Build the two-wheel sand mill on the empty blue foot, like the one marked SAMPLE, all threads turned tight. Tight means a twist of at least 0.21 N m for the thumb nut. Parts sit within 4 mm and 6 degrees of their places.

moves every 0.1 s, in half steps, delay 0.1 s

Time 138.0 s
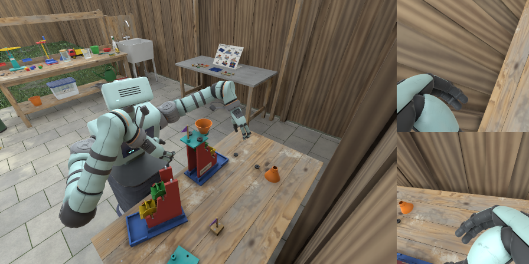C536 R472609374527566570553551432037t513514605i520564605m505564605e406621329 L541620416520598507454503589048t513491604i518430606m503431605e522605503

R551606482489532534500
R541608475487532533500e513496506
R532612471487532533500e514500507
R519612462484534530500e511498505
R508608457480534530500e507492505
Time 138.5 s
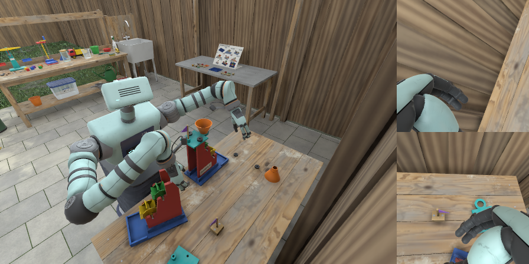C536 R483640366523581554512552416037t513514605i520564605m505564605e408620330 L542620417520598507454503589048t513491604i518430606m503431605e522605503

R498604450478534528500e508494506
R490600444477532526500e508494506
R482596439476532525500e511502505
R474590431474532523500e513500506
R465580425472532522500e507492505
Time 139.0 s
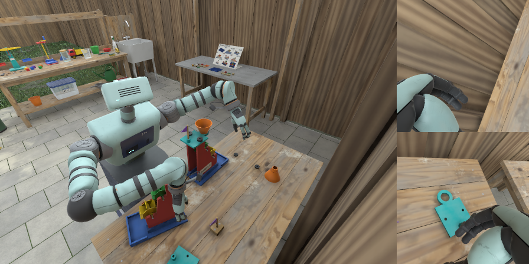C536 R479669349513595529473531409037t513514605i520564605m505564605e410619331 L541620417520598507454503589048t513491604i518430606m503431605e522605503

R456568419469532520500e507492505
R450560414466530521500e508490506
R451558420468528519500e513492509
R468568451479518510500e516514509
R489574485e520542506
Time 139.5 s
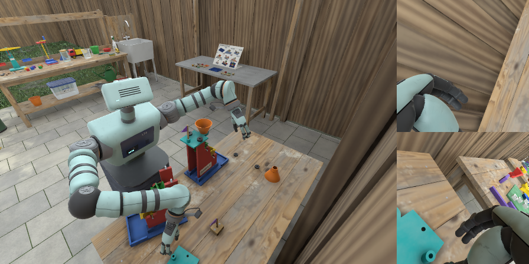C536 R468688328500600501448501415037t513514605i520564605m505564605e412618333 L541620417520598507454503589048t513491604i518430606m503431605e522605503

R497548501
hold
R499498502
hold
R497500501
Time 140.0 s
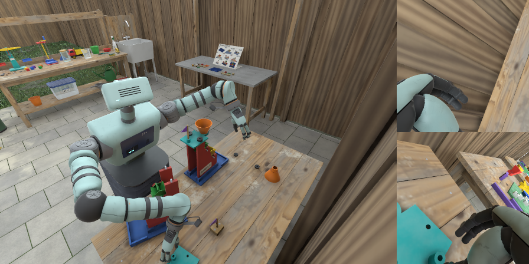C536 R468695328501600500447500415037t513514605i520564605m505564605e413622333 L541620417520598507454503589048t513491604i518430606m503431605e522605503

R497512501
R499526502
R498538503
R497542501499498502500
R497538501e513520509
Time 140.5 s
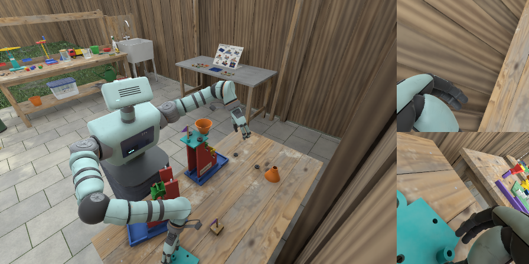C536 R468703328500600500448500415037t513514605i520564605m505564605e415627333 L541620417520598507454503589048t513491604i518430606m503431605e522605503

R497526501500500500500e512512508
R497512501
R497502501
hold
Rt500503500i500497500m500497500
Rt500505500i500495500m500495500
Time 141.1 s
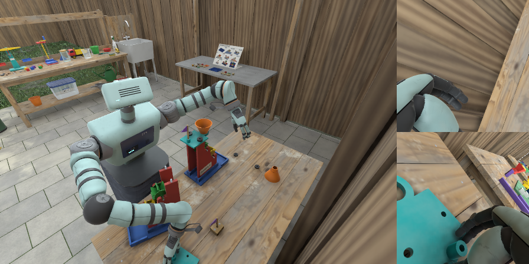C536 R468708328499600500448500415037t513514605i520564605m505564605e416629334 L541620417520598507454503589048t513491604i518430606m503431605e522605503

Rt500506500i500494500m500495500
Rt500505500i500494500m500495500
Rt500505500i500494500m500495500
Rt500505500i500494500m500495500
Rt500505500i500494500m500495500
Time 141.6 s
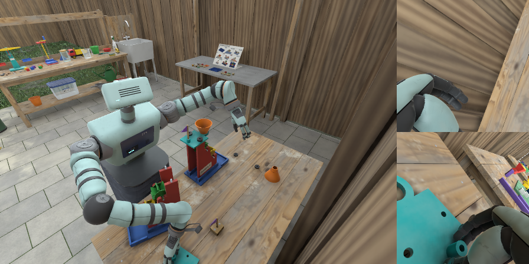C536 R468708328499600500448500415022t513521605i520556606m505557605e416629334 L541620417520598507454503589048t513491604i518430606m503431605e522605503

Rt500505500i500494500m500495500
Rt500505500i500494500m500495500
Rt500501500i500499500m500495500
Rt500503499i500497499m500499499
Rt501509497i499495498m500497498
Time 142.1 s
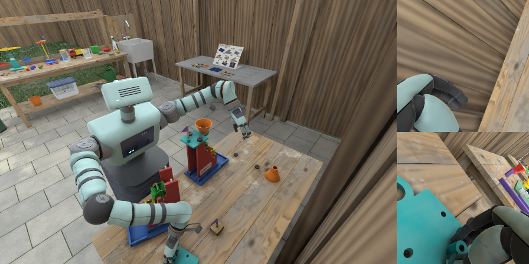C536 R468708328499600500448500415014t513524605i520550606m505551605e416629334 L541620417520598507454503589048t513491604i518430606m503431605e522605503

Rt501516495i499492497m500495497
Rt501517494i498492497m500494497
Rt501516495i498492497
R497494501m499493497
R497492501
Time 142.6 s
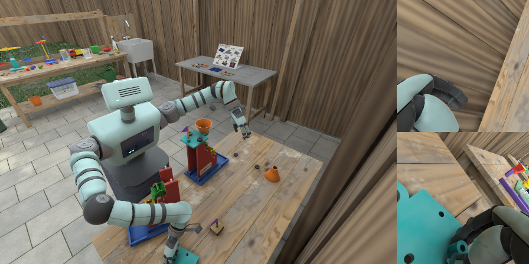C536 R468707328499600500448500415011t512527604i520549605m506551605e416629334 L541620417520598507454503589048t513491604i518430606m503431605e522605503

R497484501
R497474501
R499460502
R499448502t502516495i499492497
R498442499t502517494i498491497
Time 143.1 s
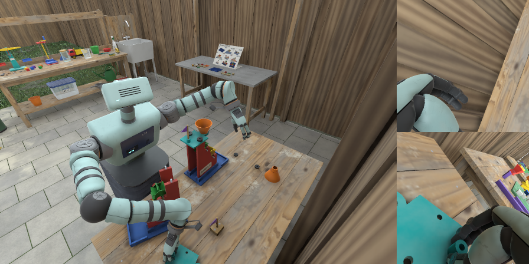C536 R468699328500600500448500415011t512527604i520549605m505551605e415623334 L541620417520598507454503589048t513491604i518430606m503431605e522605503

R497446501
R497466501m500492497
hold
hold
hold
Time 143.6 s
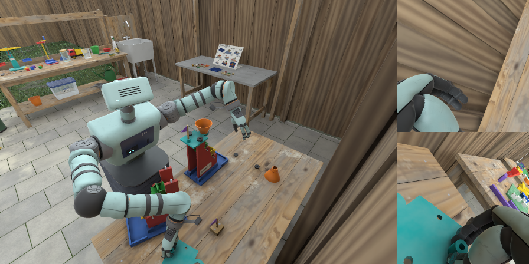C536 R468693328499600500448500415011t512527604i520549606m506551605e414618334 L541620417520598507454503589048t513491604i518430606m503431605e522605503

hold
hold
R489468505502508494500
R480442508502520489500
R463430515501532484500
R445428523502544480500
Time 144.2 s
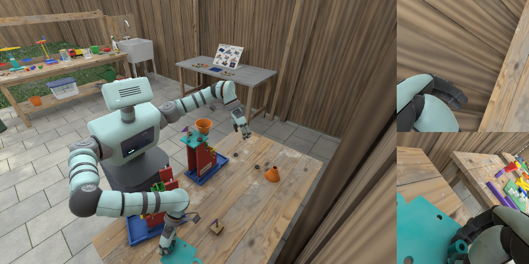C536 R465685329505600501440504420011t512527604i520549606m506551605e408612332 L542620417520598507454503589048t513491604i518430606m503431605e522605503

R435430528503550478500
R432434531505550479500e435488477
R432436536505550482500
R435438538507552483500
R440436544507552486500
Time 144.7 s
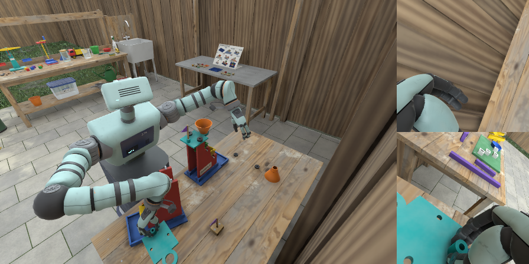C536 R447665339526596496411523460011t512527604i520549606m506551605e390607326 L541620416520598507455503589048t513491604i518430606m503431605e522605503

R448436551507552490500
R456436560508554491500
R466438567509554494500
R479442573508554496500
R490444578509554497500
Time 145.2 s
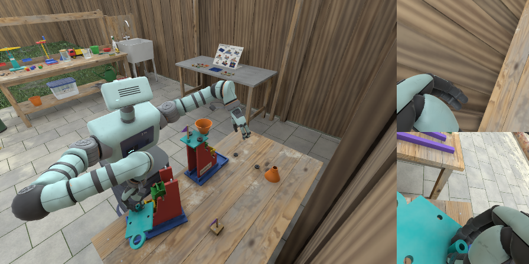C536 R438650353531594488405531504011t513527604i520550606m506551605e385606325 L541620416520598507454503589048t513491604i518430606m503431605e522605503

R500448580510554500500e544510506
R510450580512554504500e558514511
R524450578513552506500e572522516
R538450572513552509500e583526524
R556452560513552514500
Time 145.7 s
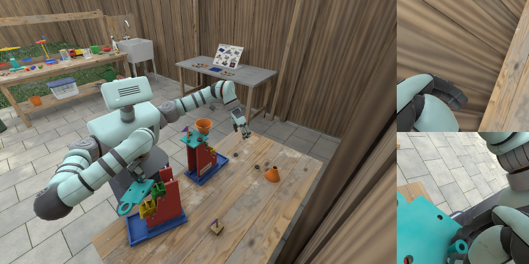C536 R442635376520597484421526556011t513527604i520549606m506551605e402610329 L541620417520598507454503589048t513491604i518430606m503431605e522605503

R569456548511552515500
R580462528513550516500
R587470514514548519500
R593482506513546524500
R591494502512542525500
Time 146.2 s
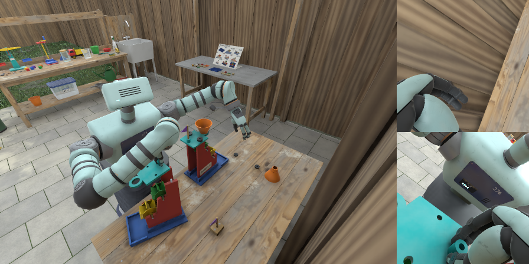C536 R461627383497599490449507586011t513527604i520549606m506551605e420610340 L541620417520598507454503589048t513491604i518430606m503431605e522605503

R566518499509530516500
R537536499504516508500
R513526499
hold
R497498501
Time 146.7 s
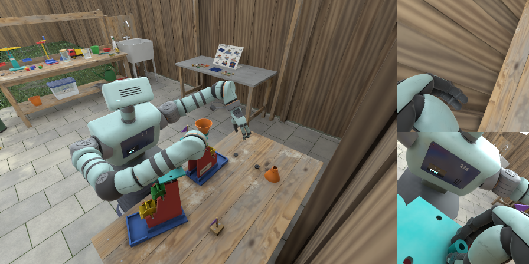C536 R474632383484599497466497594011t513527604i520549606m506551605e426613344 L541620416520598507454503589048t513491604i518430606m503431605e522605503

hold
hold
R499496497508502503500
R500494493514502507500
R501494491516502509500
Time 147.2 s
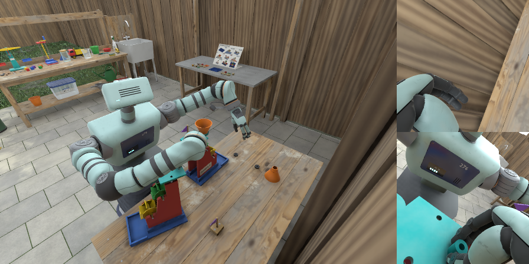C536 R475632382482598503467491594011t513527604i520549606m506551605e426614344 L542620417520598507454503589048t513491604i518430606m503431605e522605503

R500496493516502509500
R499502497511500505500
R499508502
R494506501
R490502500
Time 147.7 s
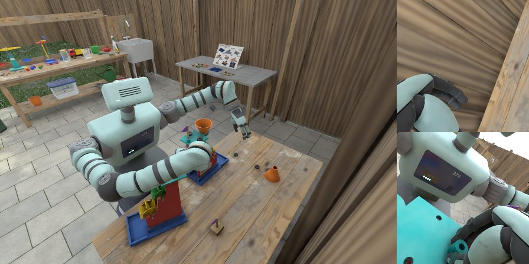C536 R475633381478597511468482593011t512527604i520549606m506551605e427616345 L542620417520598507454503589048t513491604i518430606m503431605e522605503

R491500503
R493500507
R493500510497500498500t503516495i499491497
R493500510492500497500
R494500508489500495500
